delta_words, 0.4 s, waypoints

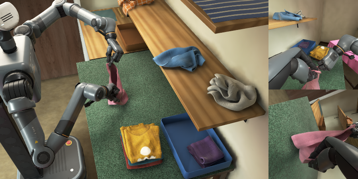R -107 939 940, 58 81 9, -11 -4 99, 0, tips 16 38 124, 24 51 125, 6 45 64, -14 43 57. L -142 798 1063, -33 80 -49, -82 1 57, 0, tips 14 -37 124, 24 -50 125, 6 -45 64, -14 -43 56. Base. Camera 1070, -1 68 73, 100 2 0

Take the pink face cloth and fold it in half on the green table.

R up 49 near 4 tipnear 3 ccw 3 tipleft 13 open 1t502516495i499484493m500500500r500499500 L left 14 up 3 away 23 tipaway 9 cw 12 tipright 9t505484495i499515494m500500500r500500500 B500500500
